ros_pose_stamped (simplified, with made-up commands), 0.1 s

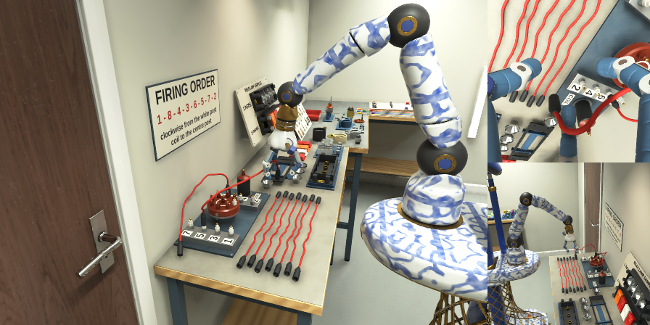R 495 -21 211, 13 0 -99, 99 -1 13, 62, tips 0 -39 147, 34 20 147, -34 19 147. Base. Camera 271 894 623, 32 -87 -37, -94 -34 -3
pose: {position: {x: 0.4954, y: -0.0209, z: 0.2107}, orientation: {x: 0.708, y: 0.703, z: 0.046, w: 0.047}}
gripper: {position: 0.0621}
thumb: {thumb_x: 0.0000, thumb_y: -0.0387, thumb_z: 0.1466}
index: {index_x: 0.0339, index_y: 0.0195, index_z: 0.1469}
middle: {middle_x: -0.0342, middle_y: 0.0195, middle_z: 0.1471}
base: {forward: 0.0000, left: 0.0000, turn_left: 0.000}

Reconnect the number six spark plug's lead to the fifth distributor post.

pose: {position: {x: 0.4955, y: -0.0211, z: 0.2106}, orientation: {x: 0.708, y: 0.704, z: 0.046, w: 0.048}}
gripper: {position: 0.0625}
thumb: {thumb_x: 0.0000, thumb_y: -0.0388, thumb_z: 0.1465}
index: {index_x: 0.0332, index_y: 0.0190, index_z: 0.1467}
middle: {middle_x: -0.0342, middle_y: 0.0195, middle_z: 0.1461}
base: {forward: -0.0001, left: -0.0001, turn_left: 0.000}
